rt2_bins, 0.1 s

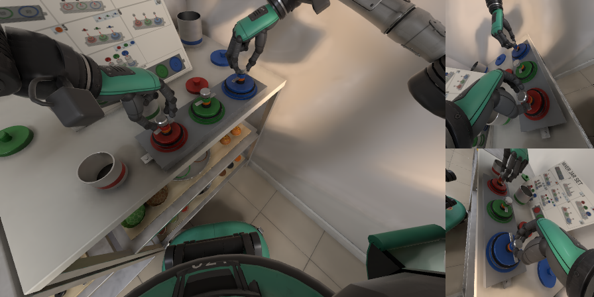R 591 -138 92, -1 6 -100, -7 100 6, 18, tips 14 32 124, 24 64 125, 7 65 124, -10 40 60, -21 39 54. L 418 84 94, 6 -6 -100, -72 69 -8, 32, tips 15 -24 124, 23 -71 126, 6 -71 125, -10 -40 66, -22 -39 60. Base. Camera 182 -12 351, 48 -10 -87, -14 -99 3

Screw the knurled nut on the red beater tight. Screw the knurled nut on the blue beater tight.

0 128 128 128 129 129 88 247 128 128 128 128 128 128 128 128 128 128 129 127 128 129 127 128 128 128 128 128 128 169 128 128 128 128 128 128 128 128 128 128 128 128 128 128 128 128 128 128
